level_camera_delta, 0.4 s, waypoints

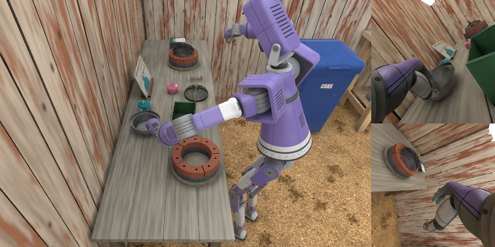R 333 795 1770, 39 80 45, -59 -16 79, 62, tips 15 8 124, 21 85 126, 4 85 125, -12 85 122. L -185 1041 1108, -27 85 46, 42 53 -73, 10, tips 15 -33 124, 21 -56 126, 4 -60 125, -12 -58 122. Base. Camera 1109, 0 67 74, 100 -1 0

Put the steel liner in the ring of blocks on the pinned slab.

R501499500499500500501t500500500i500500500r500500500 L499500499499499500492t500498500i500500499m500508500r500501499 B500500500
